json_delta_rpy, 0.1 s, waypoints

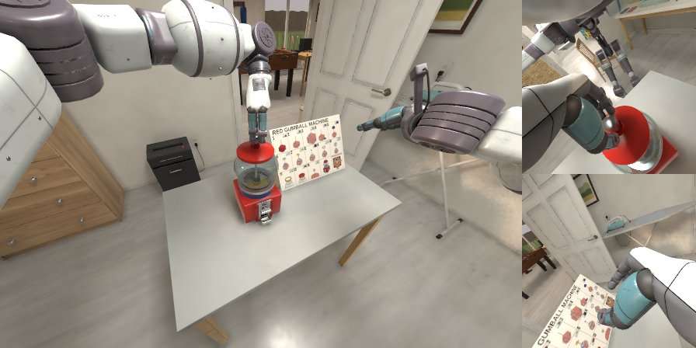R 721 -335 1141, 74 35 -57, 43 -90 0, 27, tips 21 25 153, 22 92 155, 9 54 93. L 737 17 1101, 1 1 -100, 99 14 1, 37, tips 22 -29 153, 34 -87 155, 8 -86 154. Base. Head 0 41. Camera 227 -1 1377, 75 0 -66, 0 -100 0

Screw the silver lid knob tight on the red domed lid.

{"right": {"position": {"x": -0.7, "y": 1.6, "z": 0.3}, "rotation": {"roll": 0.1, "pitch": 0.0, "yaw": 0.1}, "thumb": {"thumb_x": 0.1, "thumb_y": 0.4, "thumb_z": 0.0}, "index": {"index_x": 0.2, "index_y": 0.3, "index_z": -0.1}, "middle": {"middle_x": 0.0, "middle_y": 0.9, "middle_z": -0.7}}, "left": {"position": {"x": -0.1, "y": 2.1, "z": 0.6}, "rotation": {"roll": -0.5, "pitch": 0.2, "yaw": 15.7}, "thumb": {"thumb_x": 0.2, "thumb_y": 0.3, "thumb_z": -0.3}, "index": {"index_x": -0.1, "index_y": 0.1, "index_z": 0.0}, "middle": {"middle_x": 1.0, "middle_y": -0.8, "middle_z": 1.0}}, "base": {"forward": 0.0, "left": -0.4, "turn_left": 0.0}, "head": {"pan": 0.9, "tilt": 0.1}}
